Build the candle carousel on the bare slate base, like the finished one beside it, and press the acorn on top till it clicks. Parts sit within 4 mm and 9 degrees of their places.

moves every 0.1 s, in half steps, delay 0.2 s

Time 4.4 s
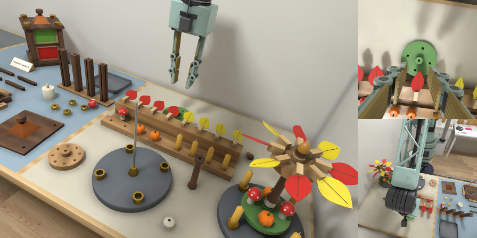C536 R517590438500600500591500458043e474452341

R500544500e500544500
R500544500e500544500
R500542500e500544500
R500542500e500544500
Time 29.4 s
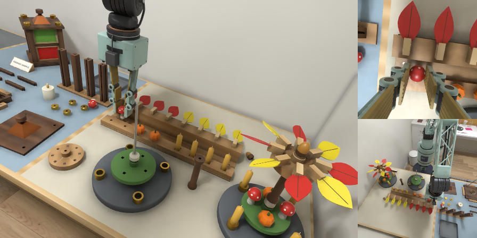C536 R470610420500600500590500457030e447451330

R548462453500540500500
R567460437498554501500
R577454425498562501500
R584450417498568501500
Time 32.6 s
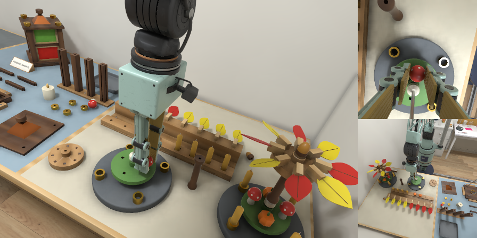C536 R496602355500600500458500409030e460426291

hold
R500504500
R500508500500500500513
hold
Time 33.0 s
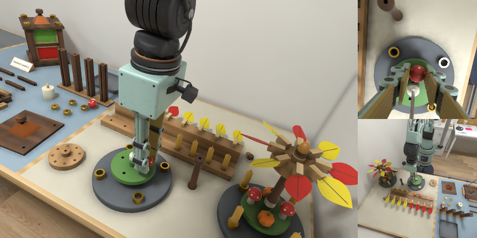C536 R496602355500600500458500409030e460427291

hold
hold
R500498500
R500488500
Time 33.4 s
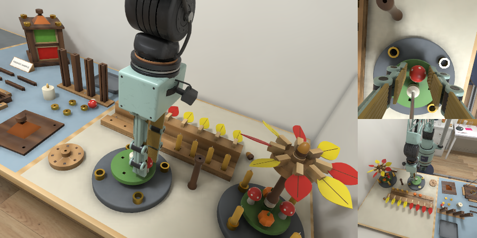C536 R496603355500600500458500409044e460427291

R500474500
R498456501
R496446502
R484454508502506504500
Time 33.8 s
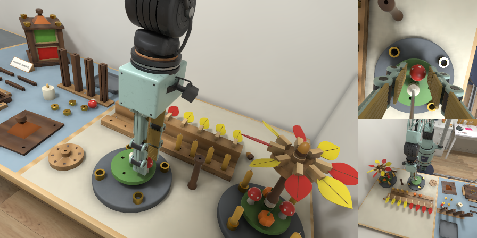C536 R496600355500600500458500409044e458425288

R469468518504510507500
R447484529506516512500
R430490542508522516500
R417498558513530521500
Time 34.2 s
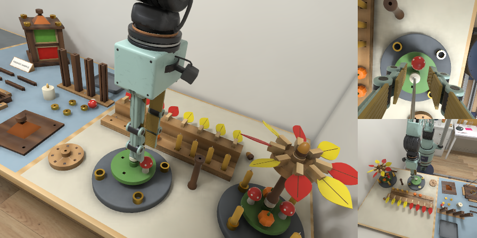C536 R493592357498600501454500411044e455422284

R413506571516534523500
R415514584519536524500
R424522593522536525500
R433528599525536523500
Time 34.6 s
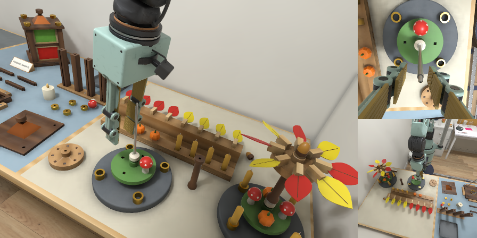C536 R475591370486598512436500424044e451423288

R442528599526536520500
R450526591524532517500
R458526582523528515500
R465522572522524512500
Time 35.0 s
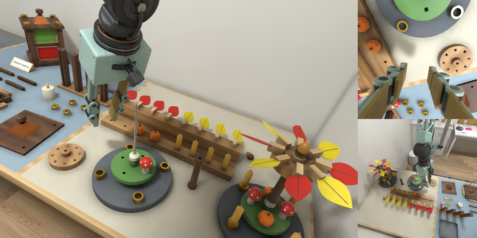C536 R461597390479593529418500442044e450427297

R470518565521522510500
R473516558518522509500
R475516553517520507500
R476516550514518506500
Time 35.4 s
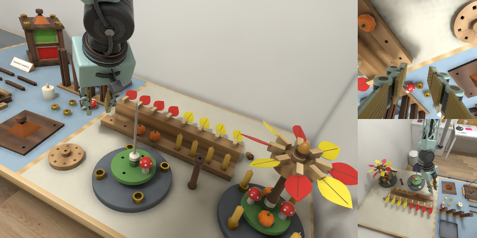C536 R454601404479587544410500457044e449431304

R477516548513516504500
R477514548515516503500
R477516548515516503500
R479514547515516503500
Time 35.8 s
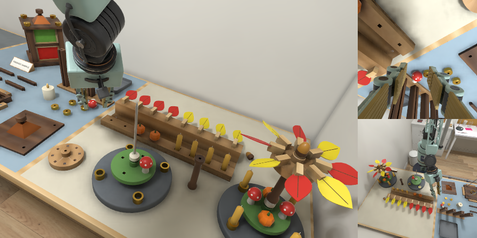C536 R448604414481582554405500468044e446435310

R479514547515518503500
R479516547514518502500
R478516545514516502500
R481516541512514501500
